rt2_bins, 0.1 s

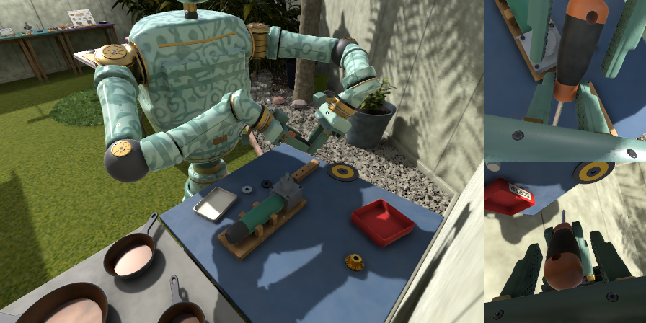R 428 105 206, 42 70 -58, -86 52 1, 56. L 446 132 184, -27 -45 -85, -85 52 0, 25. Base. Camera 839 -375 585, -67 45 -58, 59 81 -5

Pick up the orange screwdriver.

0 128 128 128 128 128 128 125 128 128 128 128 128 128 254 128 128 128
